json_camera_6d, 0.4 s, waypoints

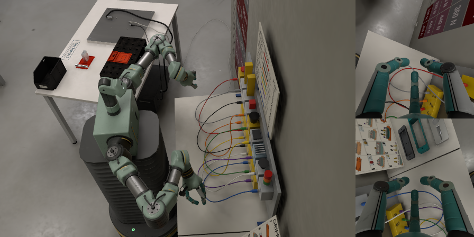R 109 380 1651, 42 84 34, -43 -14 89, 28, tips 0 -22 147, 19 11 147, -19 11 147. L 92 -218 2122, 40 12 91, 40 -92 -6, 28, tips 0 22 147, 19 -11 147, -19 -11 147. Base. Camera 2553, -11 -61 -78
{"right": {"position": [0.109, 0.380, 1.651], "rotation": [-0.802, 0.516, -0.301, -0.428, -0.143, 0.892], "gripper": 0.028, "thumb": [0.000, -0.022, 0.147], "index": [0.019, 0.011, 0.147], "middle": [-0.019, 0.011, 0.147]}, "left": {"position": [0.092, -0.218, 2.122], "rotation": [-0.826, -0.385, 0.412, 0.397, -0.916, -0.059], "gripper": 0.028, "thumb": [0.000, 0.022, 0.147], "index": [0.019, -0.011, 0.147], "middle": [-0.019, -0.011, 0.147]}, "base": [0.000, 0.000, 0.000]}

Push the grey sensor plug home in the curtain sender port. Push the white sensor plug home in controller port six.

{"done": true}
